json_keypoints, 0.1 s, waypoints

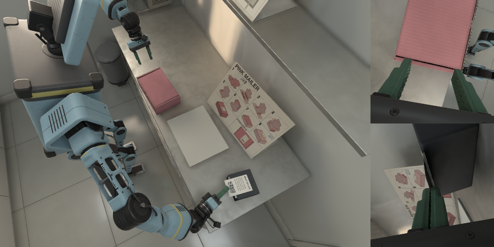R 466 -637 80, 96 24 -13, -14 3 -99, 0. L 396 163 182, 5 -43 -90, -100 -9 -1, 60. Base. Camera 235 -677 1071, 19 39 -90, 90 -44 0
{"right": {"points": [350.6, -665.9, 96.1, 467.3, -636.8, 90.6, 464.4, -636.3, 70.3]}, "left": {"points": [391.0, 214.6, 290.8, 356.7, 159.5, 182.2, 436.2, 167.0, 182.7]}, "base": [0.0, 0.0, 0.000]}

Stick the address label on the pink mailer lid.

{"right": {"points": [351.2, -666.5, 96.0, 467.9, -637.4, 90.4, 465.1, -637.1, 70.4]}, "left": {"points": [391.3, 214.5, 289.9, 356.7, 159.4, 181.5, 436.2, 166.8, 181.8]}}
